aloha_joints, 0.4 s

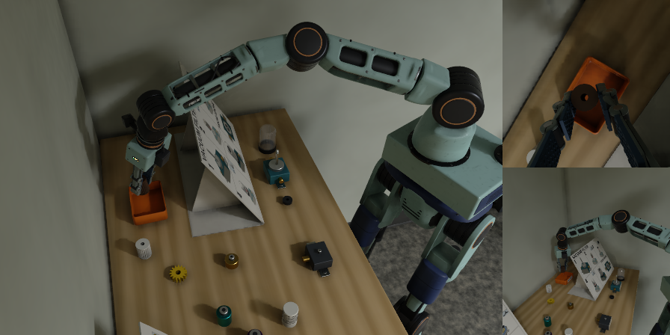R joints 50 72 49 52 -65 63 -120, 638 -427 102, 13 -28 -95, -91 -42 0, 33. Torso joints 437. Camera 929 428 1001, -43 -57 -70, -80 60 1
[0.879, 1.256, 0.856, 0.905, -1.140, 1.091, -2.099, 0.24, 0.437]

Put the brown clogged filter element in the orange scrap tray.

[0.892, 1.276, 0.830, 0.947, -1.154, 1.038, -2.069, 0.00, 0.437]
